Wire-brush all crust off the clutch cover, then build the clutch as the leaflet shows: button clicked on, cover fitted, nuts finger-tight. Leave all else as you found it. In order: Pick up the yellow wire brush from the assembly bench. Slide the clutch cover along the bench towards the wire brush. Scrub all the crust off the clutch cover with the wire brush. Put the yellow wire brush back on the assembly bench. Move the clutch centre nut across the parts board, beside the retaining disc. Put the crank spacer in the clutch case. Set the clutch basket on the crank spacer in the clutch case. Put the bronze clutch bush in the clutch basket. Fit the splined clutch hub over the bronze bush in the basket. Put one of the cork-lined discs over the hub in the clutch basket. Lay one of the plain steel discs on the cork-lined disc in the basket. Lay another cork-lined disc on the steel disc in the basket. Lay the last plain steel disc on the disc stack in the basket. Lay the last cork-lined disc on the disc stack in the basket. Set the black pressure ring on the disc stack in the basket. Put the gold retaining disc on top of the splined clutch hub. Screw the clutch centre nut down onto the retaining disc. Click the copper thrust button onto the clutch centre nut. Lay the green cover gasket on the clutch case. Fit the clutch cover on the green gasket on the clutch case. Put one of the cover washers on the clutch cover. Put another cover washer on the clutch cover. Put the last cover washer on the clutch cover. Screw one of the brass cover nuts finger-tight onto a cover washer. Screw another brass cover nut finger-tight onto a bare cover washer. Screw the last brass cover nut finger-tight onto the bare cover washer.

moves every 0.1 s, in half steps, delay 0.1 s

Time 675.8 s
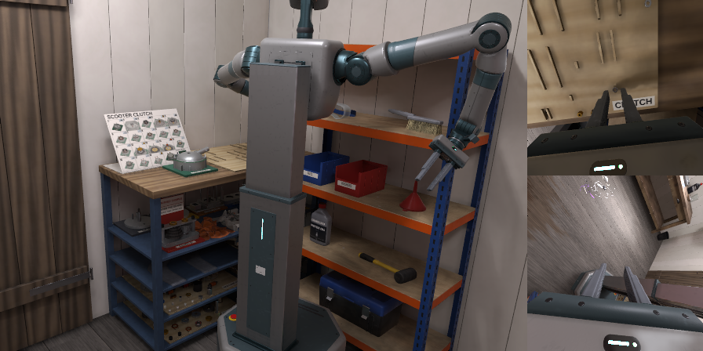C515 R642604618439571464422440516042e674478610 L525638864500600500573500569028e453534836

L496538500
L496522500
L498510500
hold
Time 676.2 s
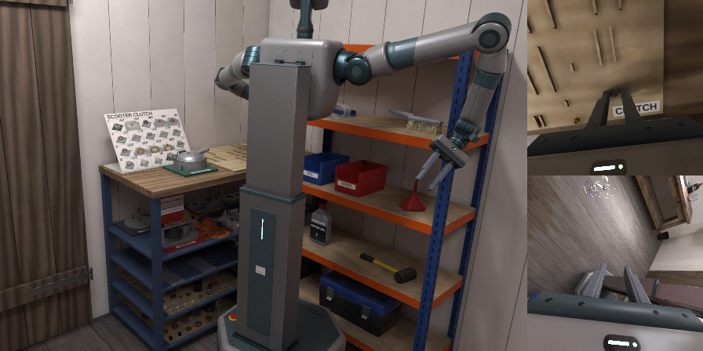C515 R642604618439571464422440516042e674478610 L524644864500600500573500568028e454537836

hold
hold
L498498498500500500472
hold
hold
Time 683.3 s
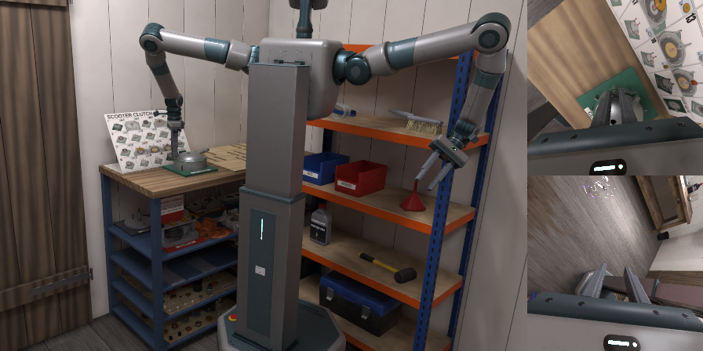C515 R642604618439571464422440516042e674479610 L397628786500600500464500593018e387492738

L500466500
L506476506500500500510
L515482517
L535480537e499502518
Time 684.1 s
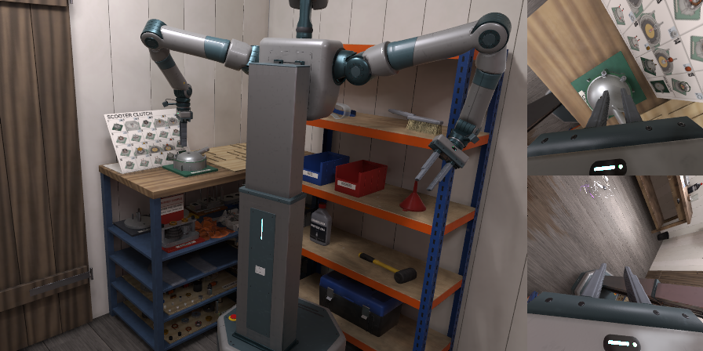C515 R642604618439571464422440516042e674478610 L408617798500600500465500594028e388488741

L597490603500504500500e507538602
L597496605e511544604
L595500605502504500500
L595504603500504500500
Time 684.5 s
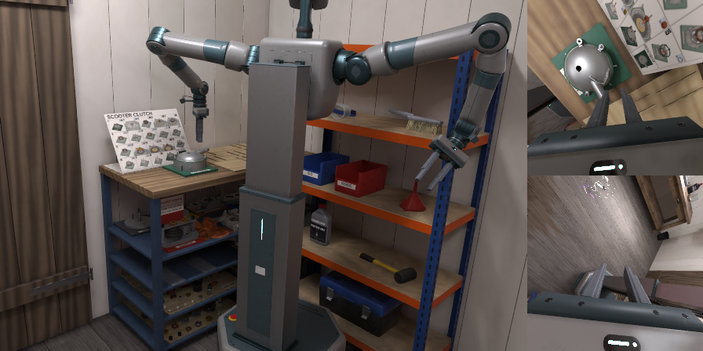C515 R642604618439571464422440516042e674479610 L426616817499600499467500594028e389495759

L595510601500504500500
L597514601500504498500
L597518601
L595518601502504500500
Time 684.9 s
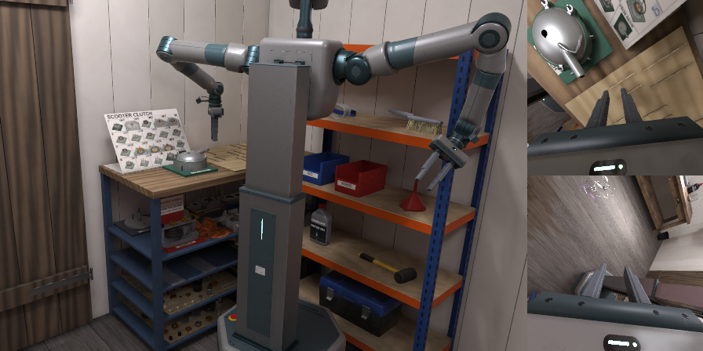C515 R642604618439571464422440516042e674479610 L443618836500600499469501595028e394503781

L595518601502504500500
L595518601502504500500
L595518601502504500500
L595518601
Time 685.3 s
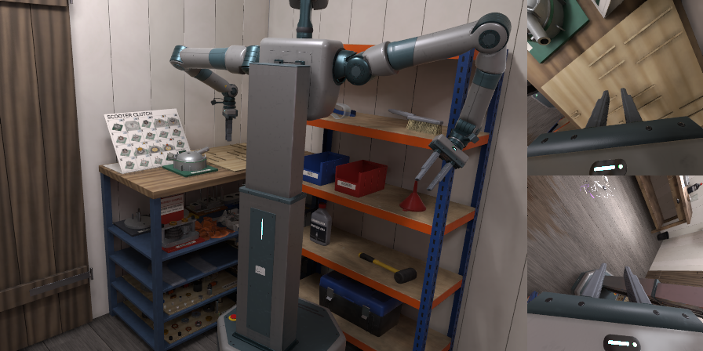C515 R642604618439571464422440516042e674479610 L460622855500600499471501596028e405512801

L593518601502504500500e587538591
L593516601e595536587
L593514603502504500500e603536583
L593516599e608534578
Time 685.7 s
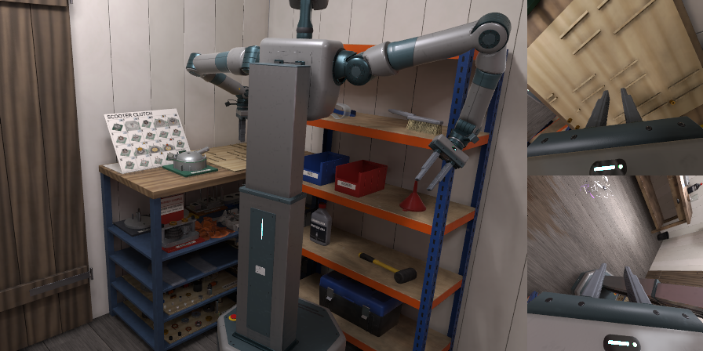C515 R642604618439571464422440516042e674478610 L477625874500600499474501596028e421520818

L595520599502504500500
L593520601
L593526599502504500500
L589532597
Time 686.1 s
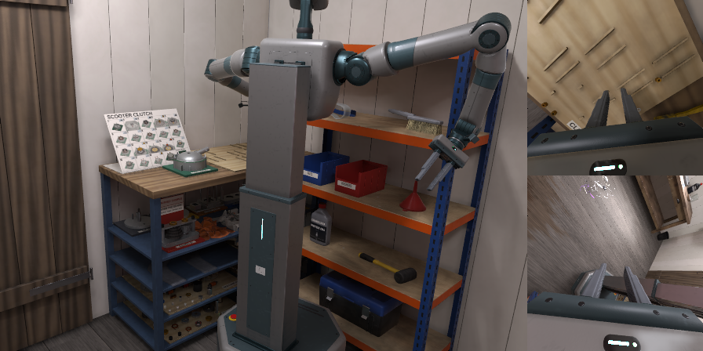C515 R642604618439571464422440516042e674478610 L495629893500600499476501597028e442527832

L585538593
L570536576
L550528556
L529516533
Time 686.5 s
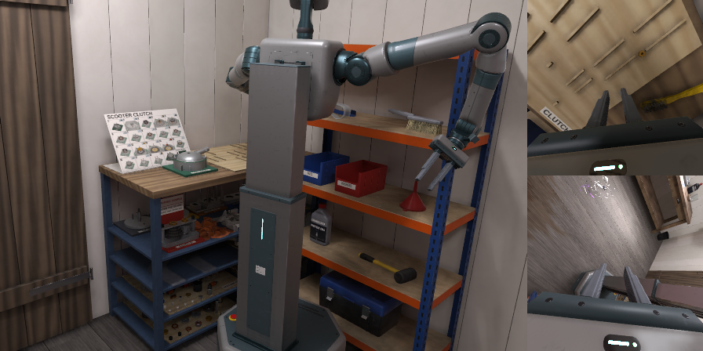C515 R642604618439571464422440516042e674478610 L510635909500600498476502597028e468535841

hold
hold
hold
hold
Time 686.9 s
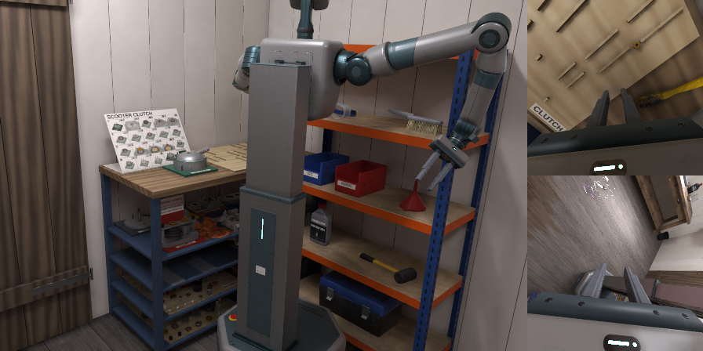C515 R642604618439571464422440516042e674478610 L512637912500600499477501597028e476538842

hold
hold
hold
L496498496
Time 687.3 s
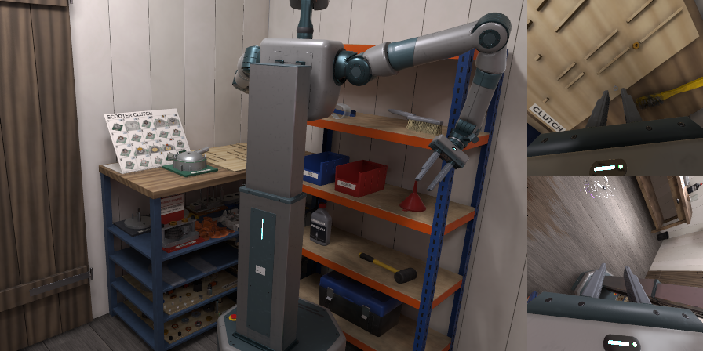C515 R642604618439570464422440516042e673478610 L512637912500600500477500597028e476538842

hold
hold
L498498498500502500500
hold
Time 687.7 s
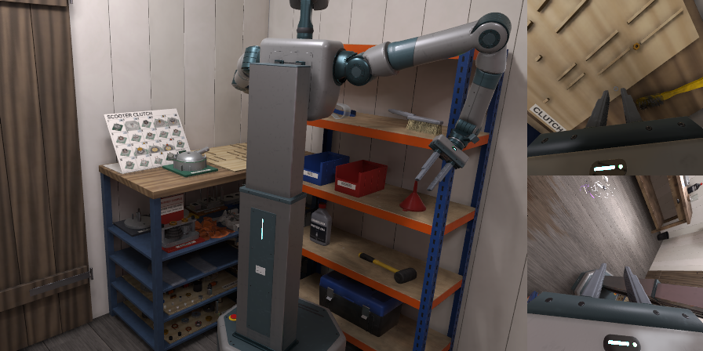C515 R642604618439571464422440516042e674478610 L512637912500600500476500597028e476538841

hold
L498510500
L496522500
L496538500
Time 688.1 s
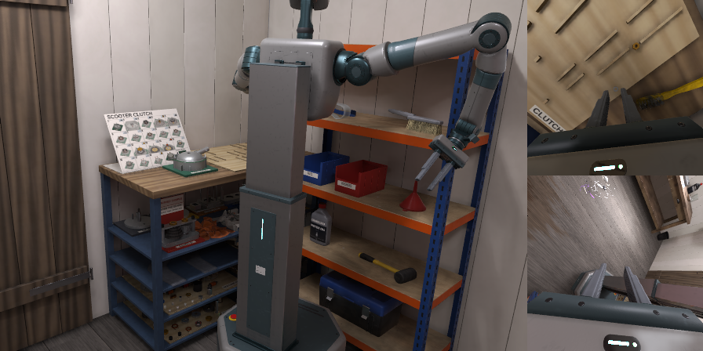C515 R642604618439571464422440516042e674478610 L512638912500600499477500597028e476538841

L496542502
L498534502
L496520500
L498508498
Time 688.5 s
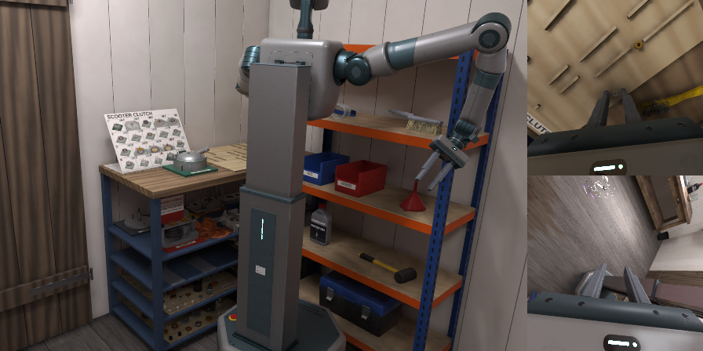C515 R642604618439571464422440516042e673478610 L511645912500600499477501597028e481543841

L498502498
hold
hold
hold
L498500498500500500472
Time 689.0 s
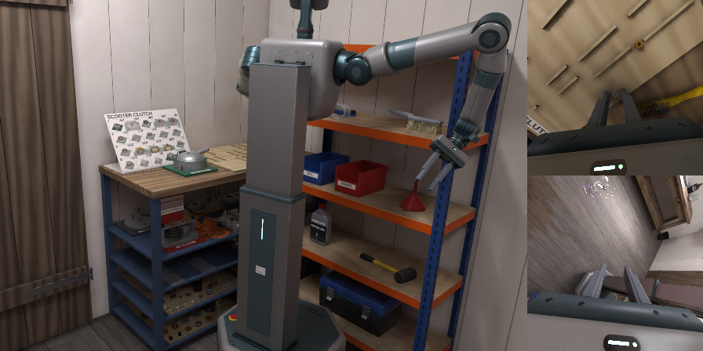C515 R642604618439571464422440516042e673478610 L511646912500600500477500597028e481544841

hold
hold
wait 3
L498492496
L496480494
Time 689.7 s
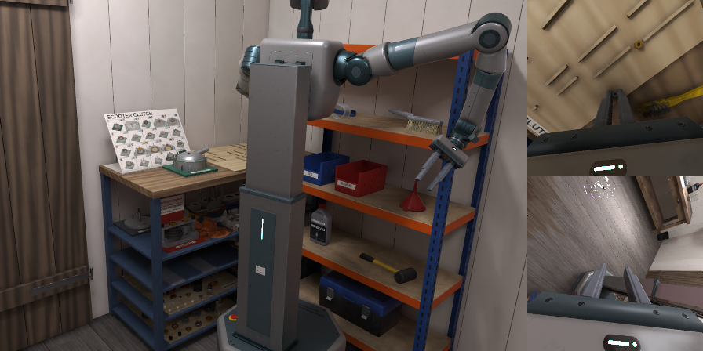C515 R642604618439571464422440516042e674478610 L511646912500600500477500597013e481544841

L488460486
L479444469
L462434447
L447432422
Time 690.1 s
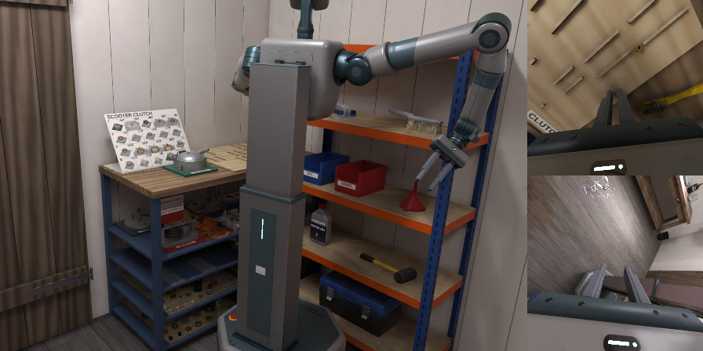C515 R642604618439570464422440516042e674478610 L510640910499600500477499597013e473539841

L435438406498502498500
L429448396
L426460390498504500500e381454452
L424468385496504500500
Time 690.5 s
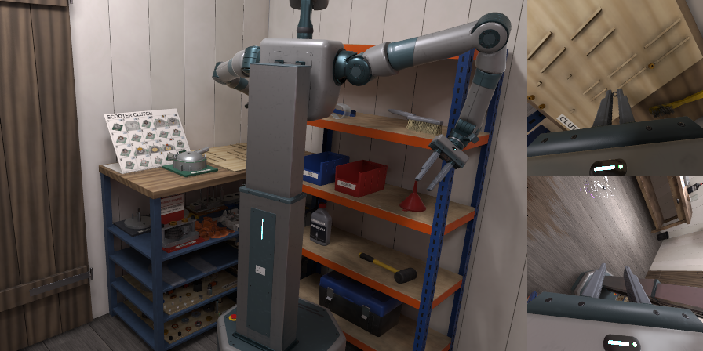C515 R642604618439571464422440516042e673478610 L500629895500600501478499598013e448529835

L424472383496504500500
L422474383496504500500
L422474383498504500500
L420474383498504500500
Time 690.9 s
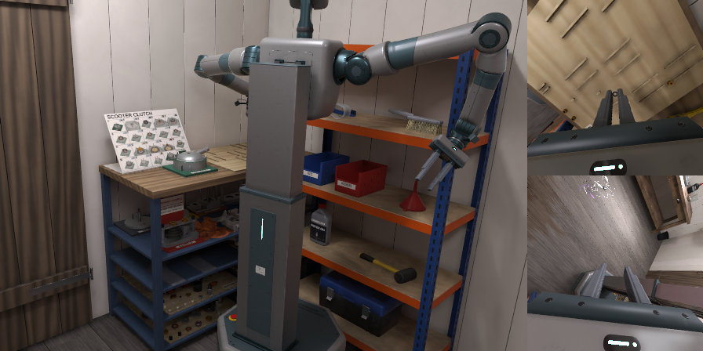C515 R642604618439571464422440516042e674478610 L486624874499600501481499598013e427522823

L422472383498504500500
L422472383498504500500
L422474383498504500500
L422478385498504500500e427460404
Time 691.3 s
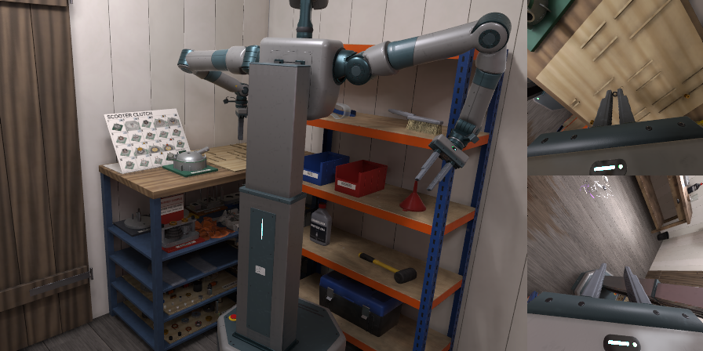C515 R642604618439571464422440516042e674478610 L472619853499600501483499599013e411515808

L422484383498504500500e433464400
L422490383498504500500e439464394
L422496383498504500500e445460392
L422500383498506500500
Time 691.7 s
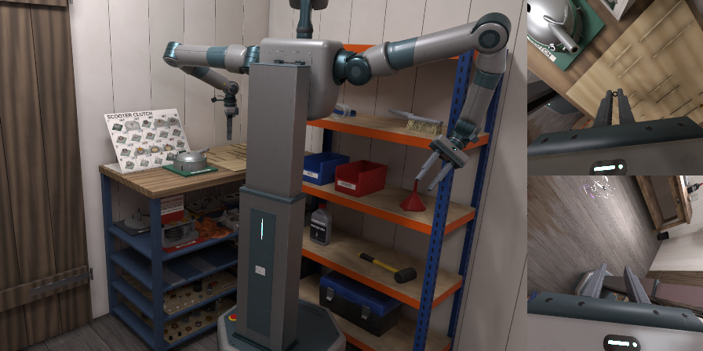C515 R642604618439571464422440516042e674478610 L458616832499600501486499599013e398508789

L422504383
L424510383498504500500
L428518390500504500500e477458405
L433524398e483464415
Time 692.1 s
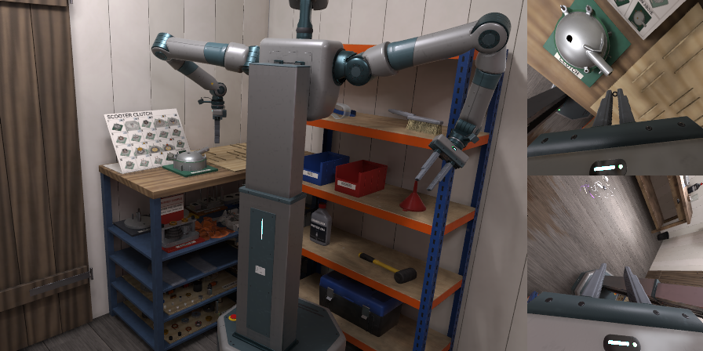C515 R642604618439571464422440516042e674479610 L444617811499600500488500599013e391499769

L447524418500502500500e490476438
L462518443498502500500e495486460
L479510471
hold
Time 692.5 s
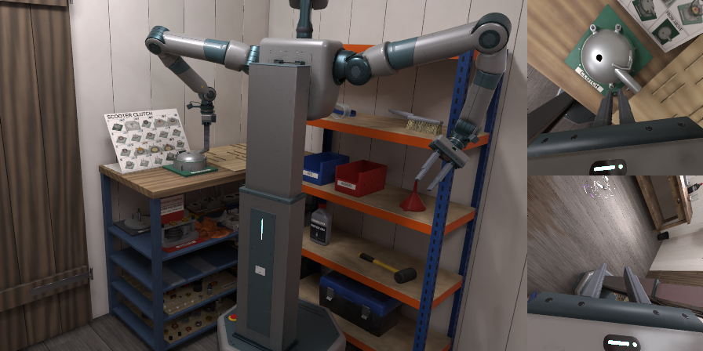C515 R642604618439571464422440516042e674479610 L434621795500600500490500600013e388494757

hold
hold
hold
hold
